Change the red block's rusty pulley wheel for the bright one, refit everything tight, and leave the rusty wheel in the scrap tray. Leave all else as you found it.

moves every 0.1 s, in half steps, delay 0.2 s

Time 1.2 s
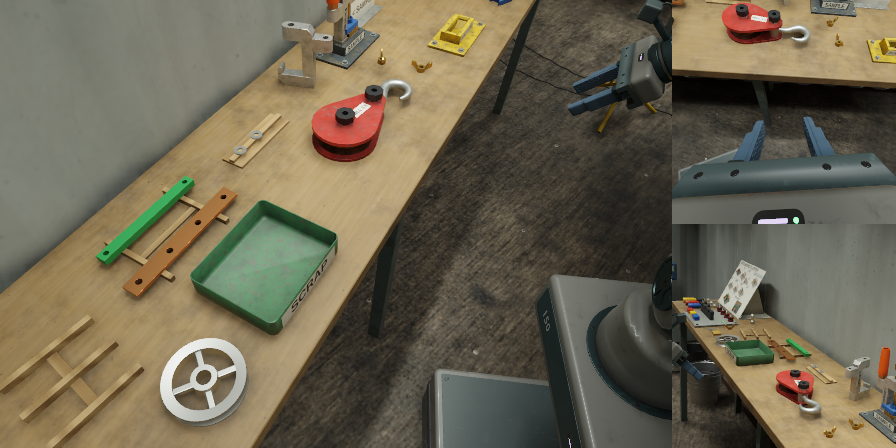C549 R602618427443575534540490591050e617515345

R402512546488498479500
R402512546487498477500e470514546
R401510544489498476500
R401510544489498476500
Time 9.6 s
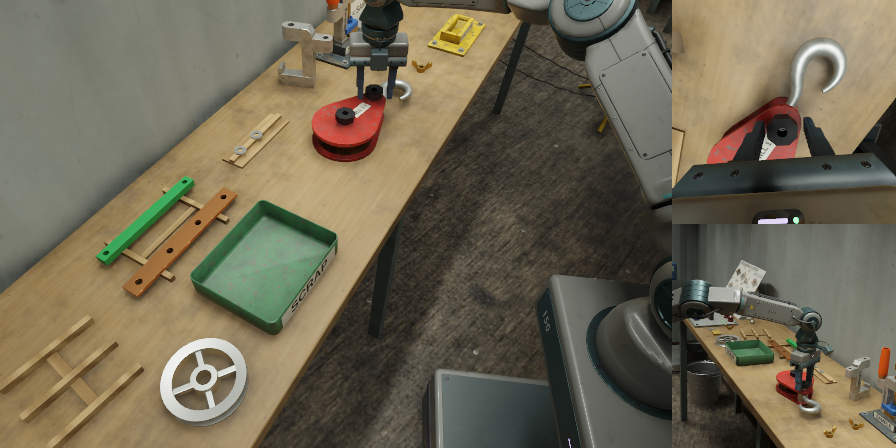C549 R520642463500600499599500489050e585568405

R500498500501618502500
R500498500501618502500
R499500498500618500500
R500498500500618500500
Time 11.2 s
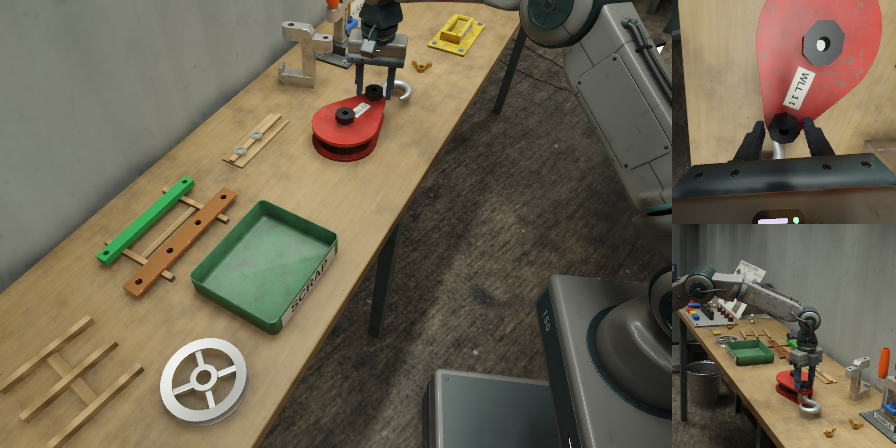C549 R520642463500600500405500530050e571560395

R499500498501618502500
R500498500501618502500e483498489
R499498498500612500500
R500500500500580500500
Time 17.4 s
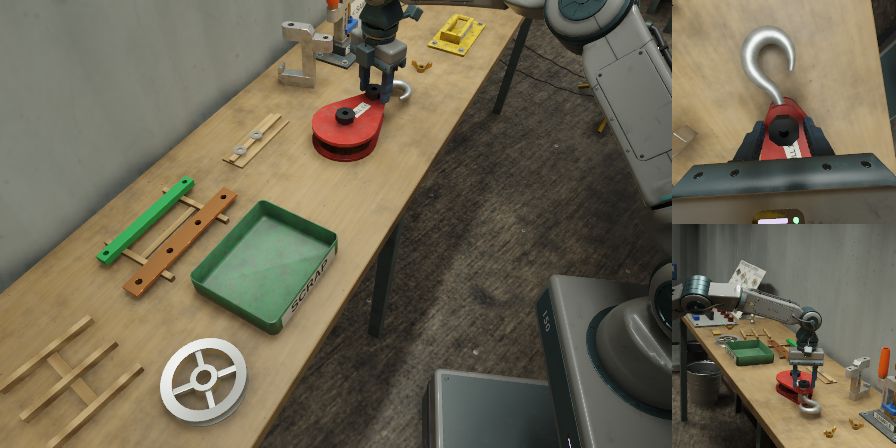C549 R520642463500600500558500418050e582566403

R500498500503618501500e488488490
R499498498501618502500
R500500500501618502500
R498500501501618502500
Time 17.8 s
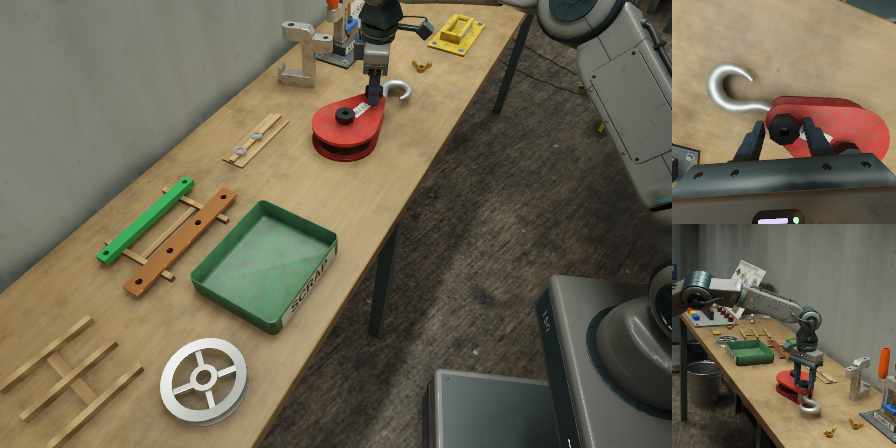C549 R520642463500600500479500402050e579563400

R499498498501618502500
R502498499501618502500
R500498500500618500500e485494489
R498500501500618500500
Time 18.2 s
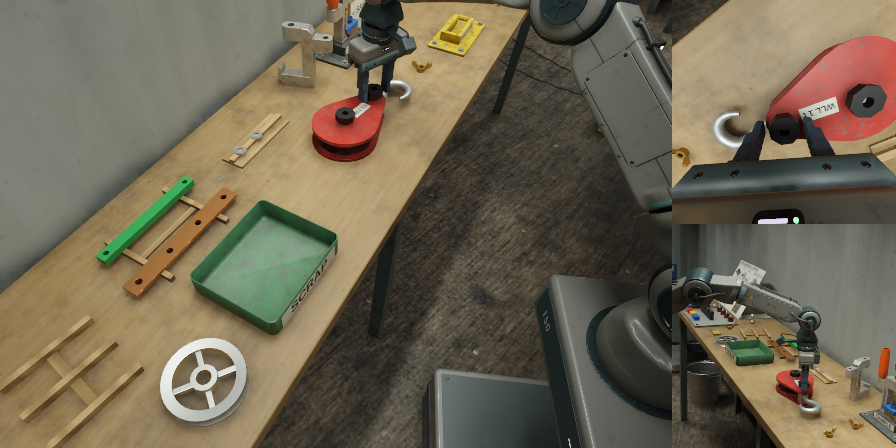C549 R520642463499600500413499450050e575561397

R500502500501618502500
R499500498503618501500
R499498498503618501500
R500500500501618502500
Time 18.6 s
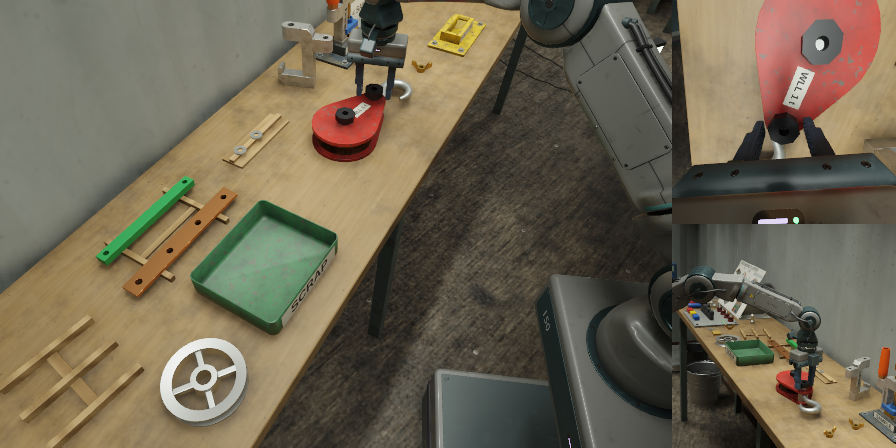C549 R520642463500600500405500531050e572560395

R500498500501618502500
R500498500501618502500e483500489
R497498499501612502500
R500500500500580500500
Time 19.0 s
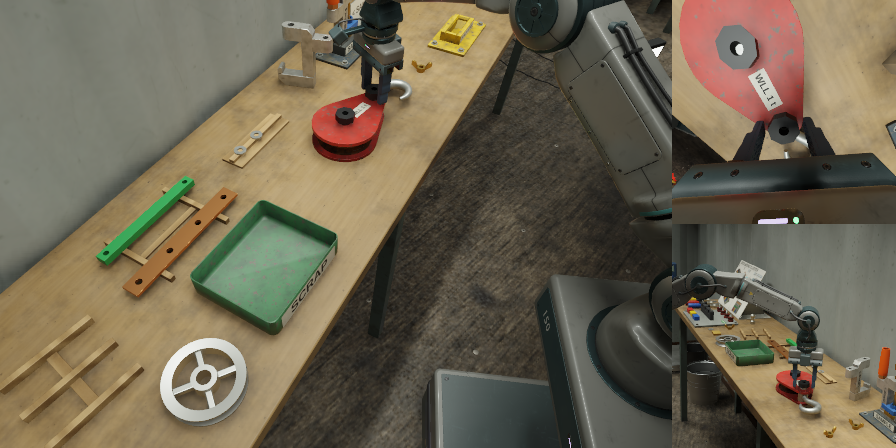C549 R521642463500600500459500591050e567559392

R500500500500544500500
R500500500500516500500
hold
hold
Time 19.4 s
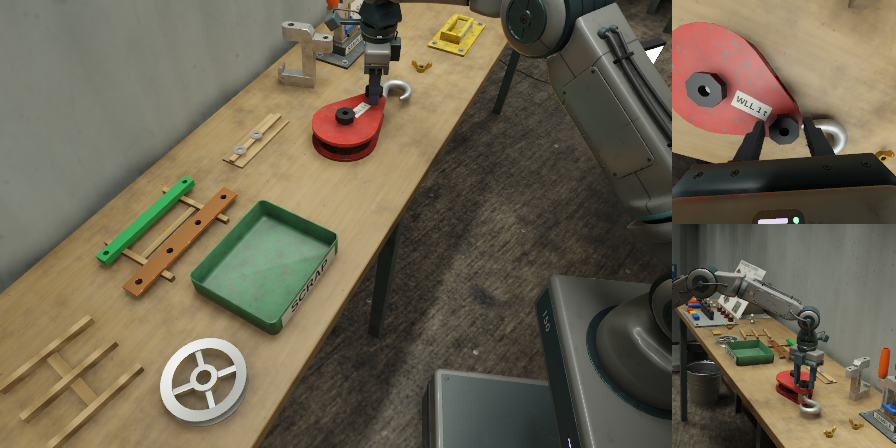C549 R520642463500600500507500600050e564559390

R499500498500500500460
R500500500500500500460
R500500500500500500460
R500500500500500500490
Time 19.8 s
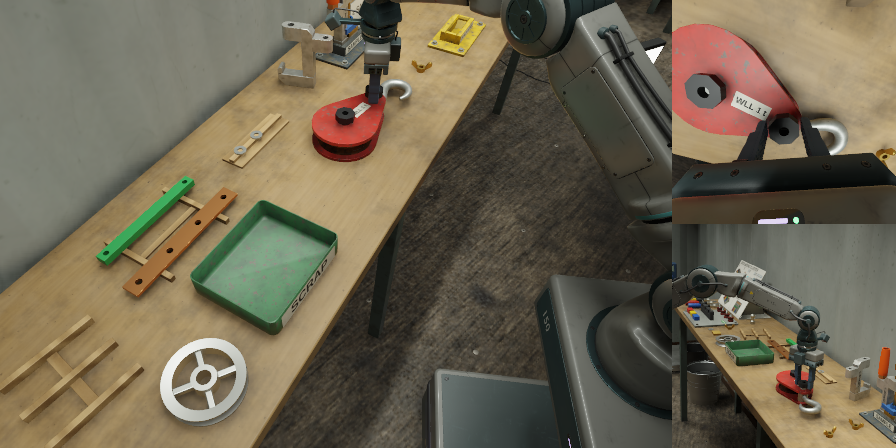C549 R520642463500600500508500600036e564559390

R500500500500492500490
R500500500500454500490
R500500500500412500500
R502500499499388498500
R502500499499382498500e525500516
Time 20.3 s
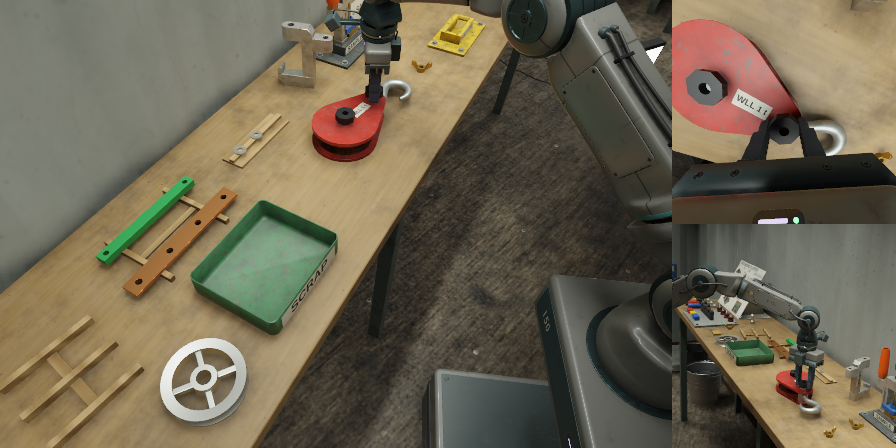C549 R520642463500600500496500600036e565559391

R503500501499380498500
R503500501499382498500
R501502502499382496500
R501502502499382496500
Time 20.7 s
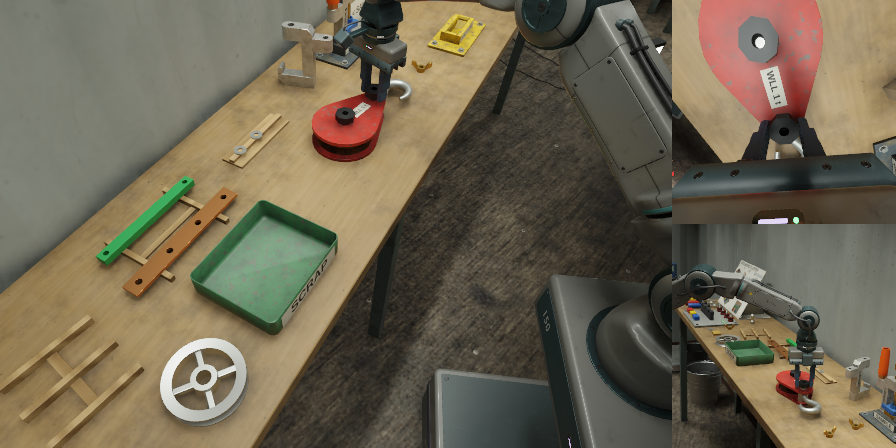C549 R520642463499600500425499566036e570559393

R501502502500382496500
R501502502500382496500e521510516
R501502502500382496500
R501502502500382496500
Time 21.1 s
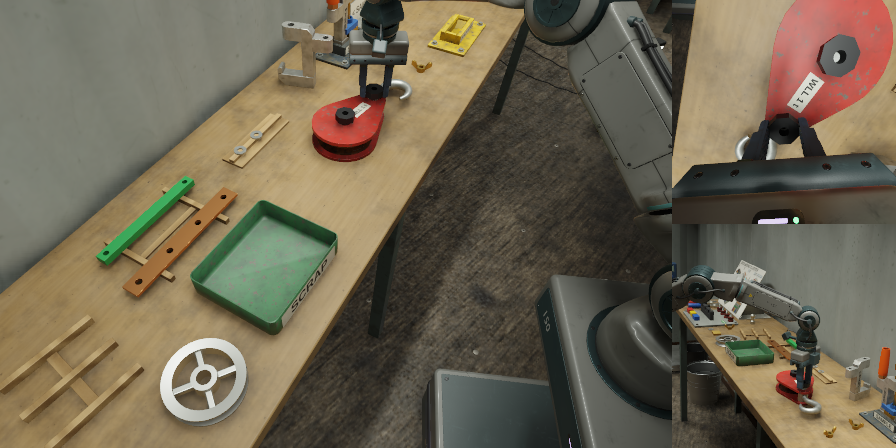C549 R520642462499600500401499489036e573559396

R501502502500382496500
R501502502500380496500
R501502502500380496500
R501504502501382497500e516514513
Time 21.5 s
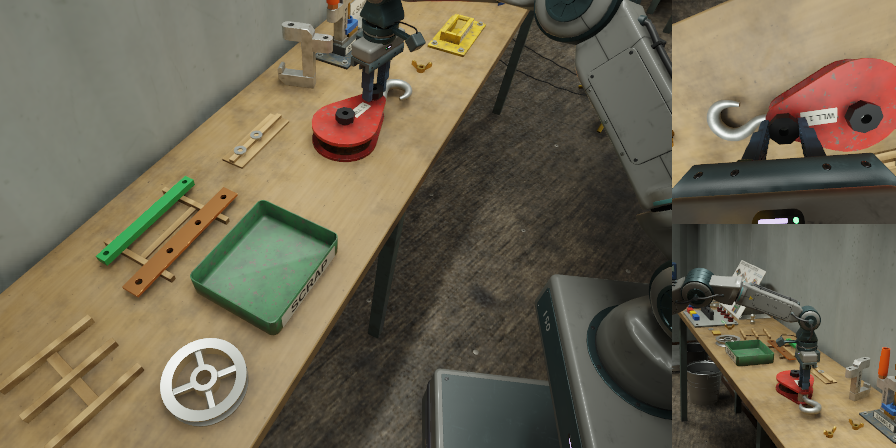C549 R520641462499600499441499419036e578561399

R503504501501382497500
R503504501501382497500
R503504501501382497500
R502504499500382496500
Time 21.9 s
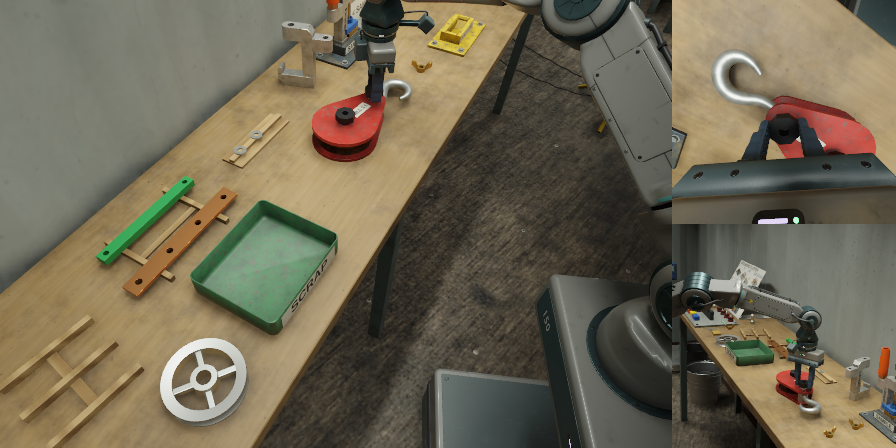C549 R520641463499600499521500402036e581564401

R502504499500382496500e514518514
R502504499499382496500
R502504499499382496500
R502506499499382496500
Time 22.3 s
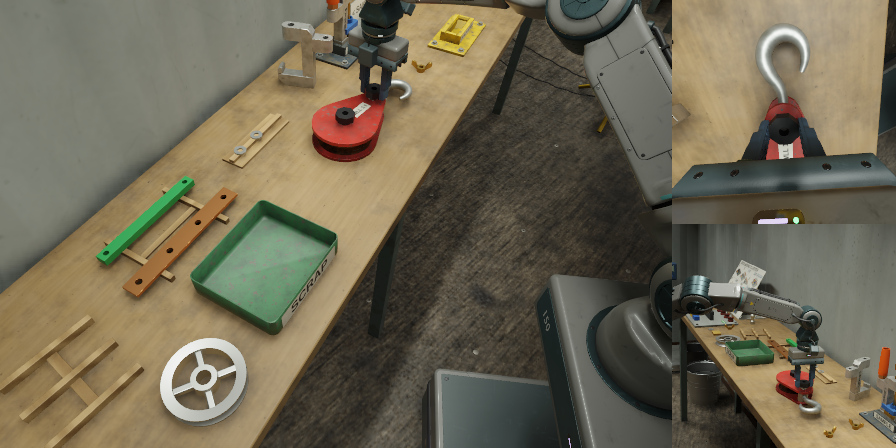C549 R520641463500600500586500450036e584566403

R504506499499382496500
R504506499499388496500
R504506500499418496500
R504506500500456496500e502512506
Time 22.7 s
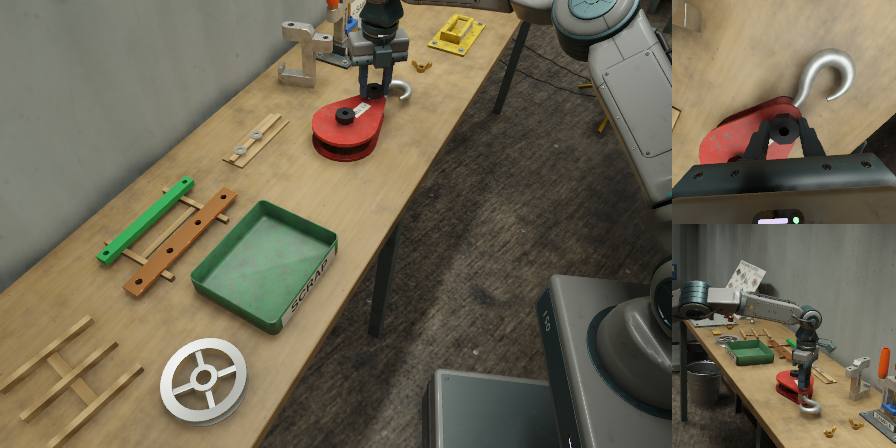C549 R520641463499600500595501530036e586569405

R504506500500484496500
hold
hold
R504506500500500496514
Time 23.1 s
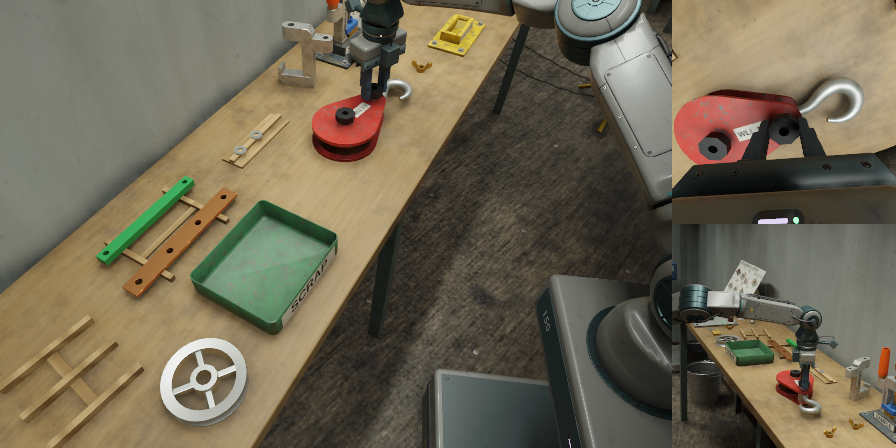C549 R520641463498600500576501564036e588571407

hold
hold
hold
R499500498500508500500
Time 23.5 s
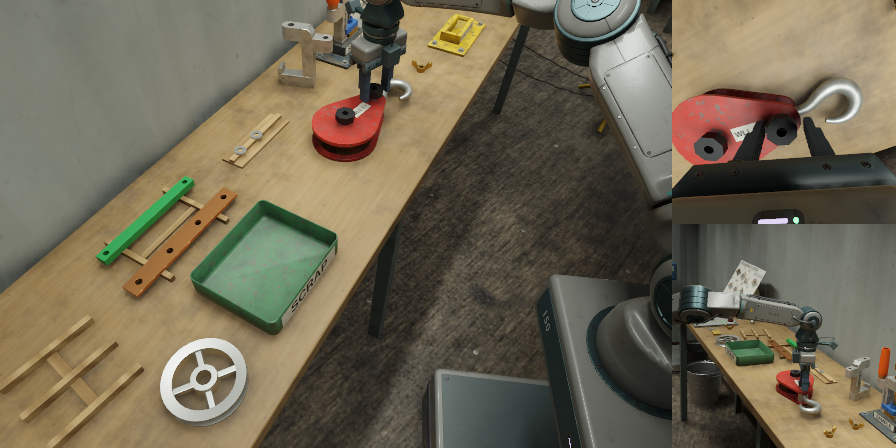C549 R521642463500600500576500565050e588571407

R499500498500546500500
R499498498500590500500
R498498501503614501500
R500500500503618501500
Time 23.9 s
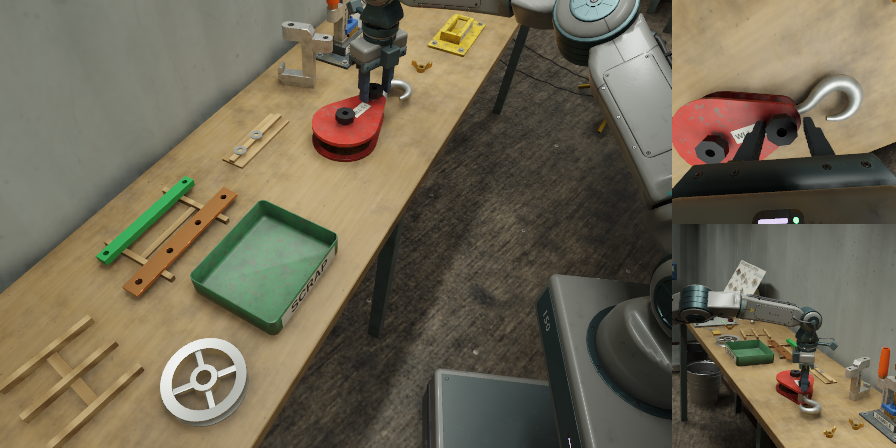C549 R521642463500600500583500555050e587571406

R500500500503618501500e491488493
R500498500501618502500
R500500500501618502500
R500498500500618500500
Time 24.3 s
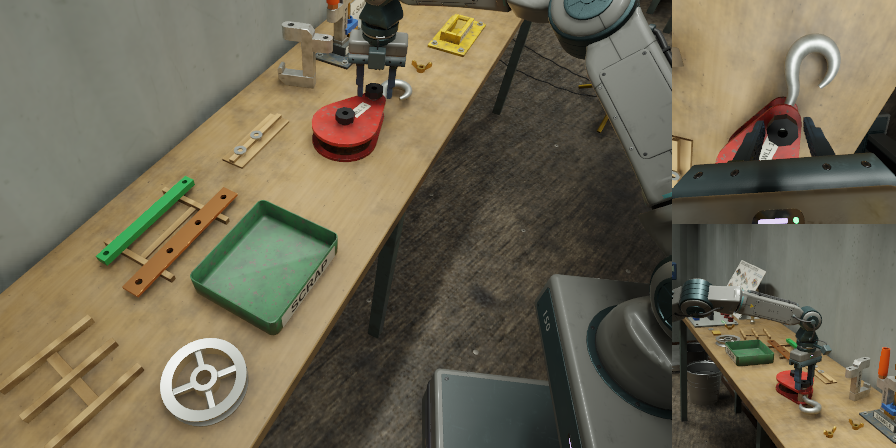C549 R520642463500600500597500478050e584567404

R499498498500618500500
R500500500501618502500
R500498500503618501500e489488489
R500498500503618501500
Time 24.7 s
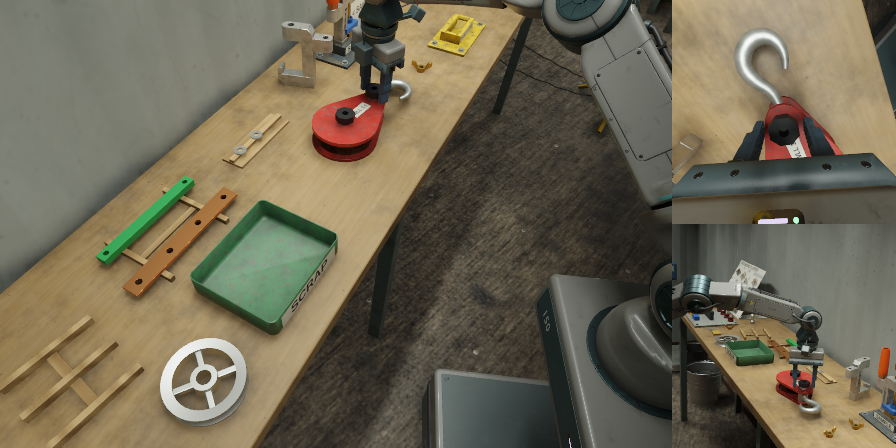C549 R520642463500600499549499413050e581565402

R500500500501618502500
R499500498501618502500
R499498498500618500500
R497498499500618500500
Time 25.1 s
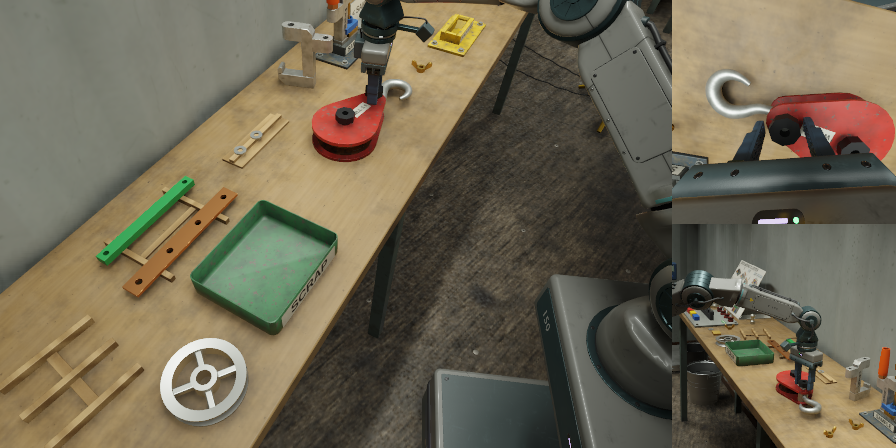C549 R520642463500600500468500405050e579562400

R500500500501618502500
R500500500503618501500e488492490
R500498500501618502500
R500500500501618502500
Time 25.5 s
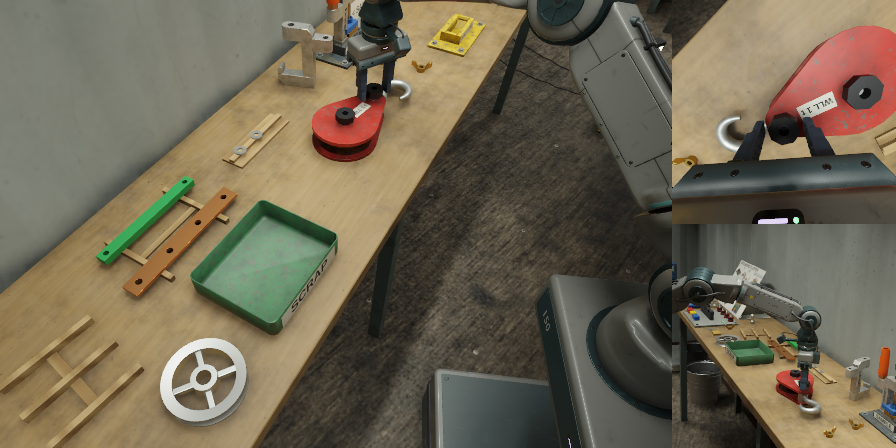C549 R520642463500600500408500460050e574560397

R500500500501618502500
R499498498501618502500
R500498500501618502500
R500500500500618500500
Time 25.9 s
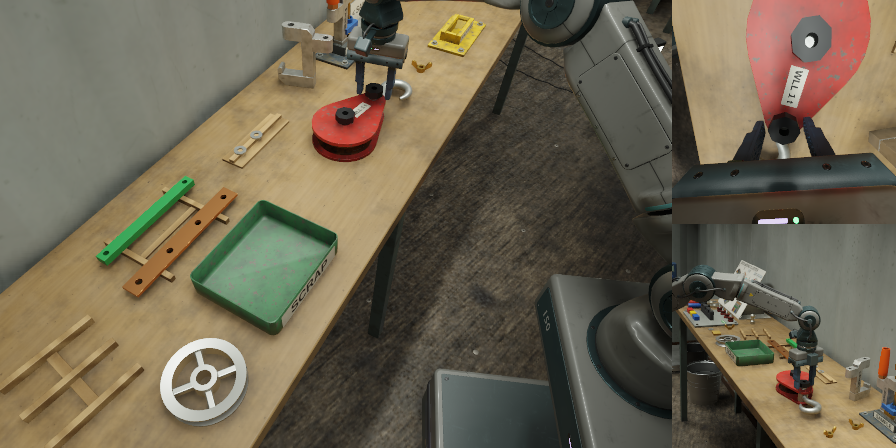C549 R520642463500600500409500541050e571559394

R499500498500618500500
R497500499503612501500e483498489
R500498500503580501500
R502498499500544500500
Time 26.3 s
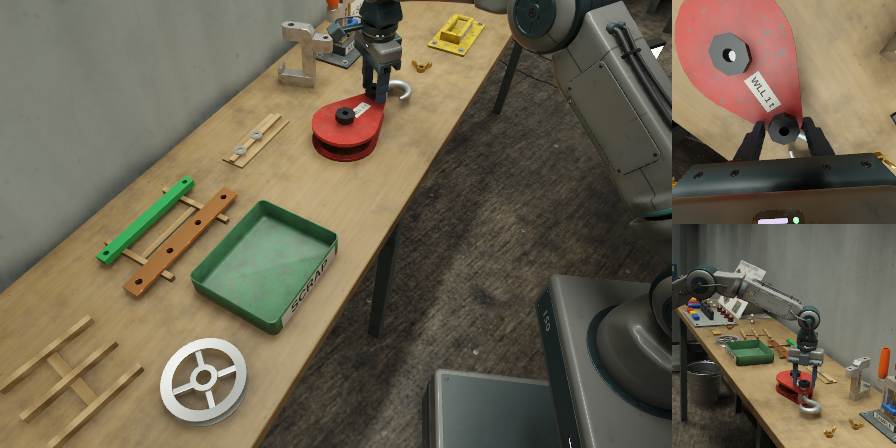C549 R520642463500600500469500595050e566559391

R500500500500516500500
R498500501500504500500
R500500500
R502500499500500500460
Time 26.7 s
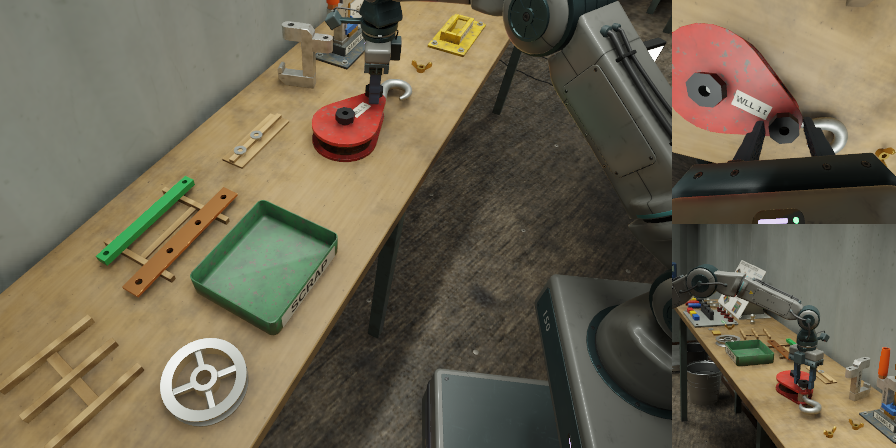C549 R520642463500600500508500600050e565559390

R500500500500500500460
R500498500500500500460
hold
R500498500500492500500
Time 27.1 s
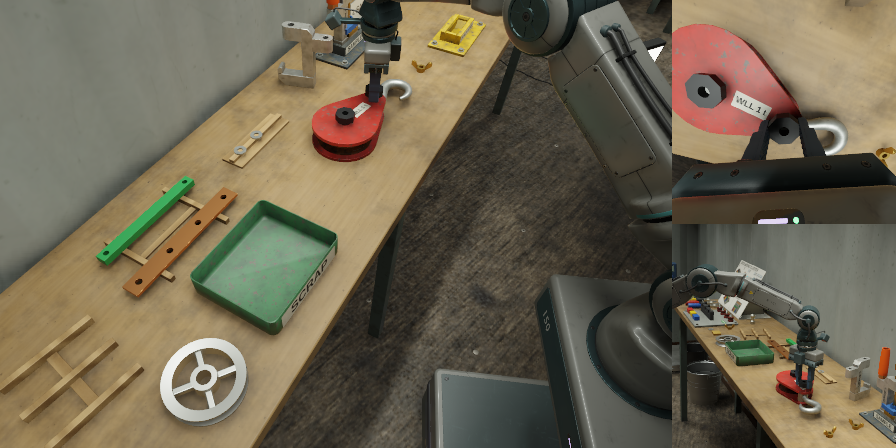C549 R521642463500600500508500600036e565559390

R500500500500454500500
R500500500500412500500
R500500500499386498500
R500500500499382498500
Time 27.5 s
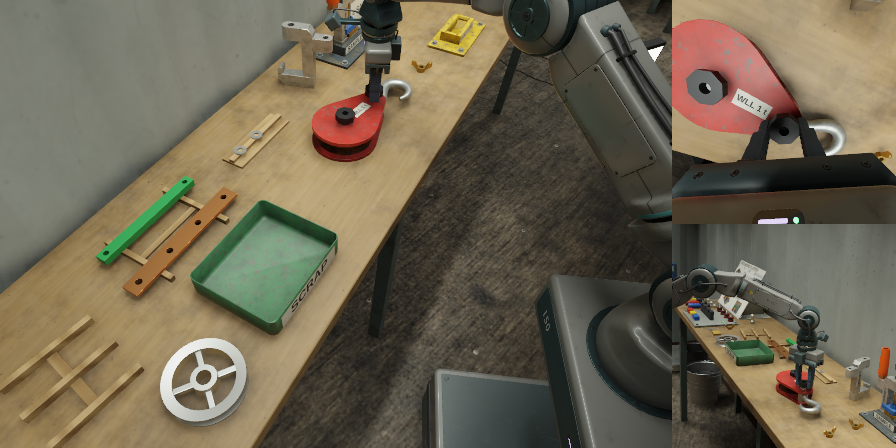C549 R521642463500600500496500600036e565558391

R500500500499382498500
R500500500499382496500e523508517
R500500500499382496500
R503500501499382496500
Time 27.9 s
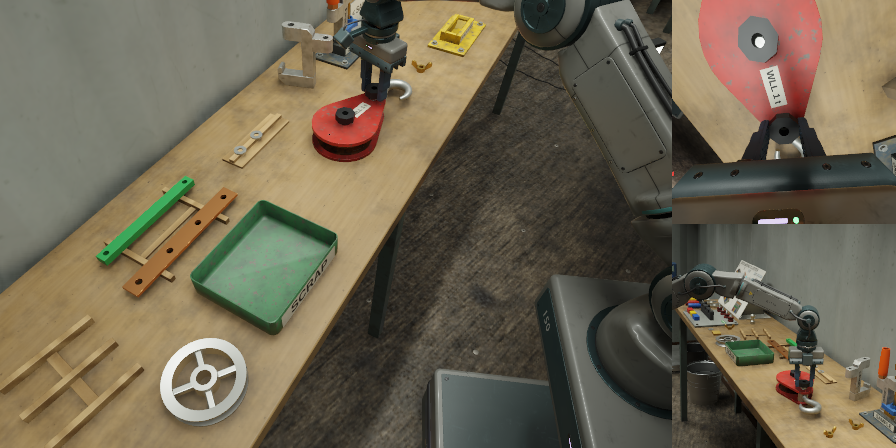C549 R520642463499600501425499566036e569558393

R503500501499382496500
R503500501499382496500
R503502501499382496500
R503502501500382496500
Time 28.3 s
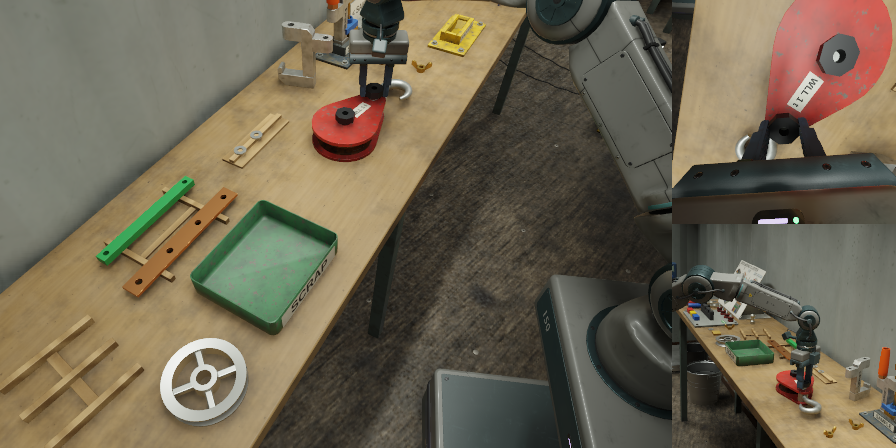C549 R520641463498600500401499489036e574559396

R503502501500382496500e516514515
R503502501500382496500
R503502501500382496500
R503502501500380496500
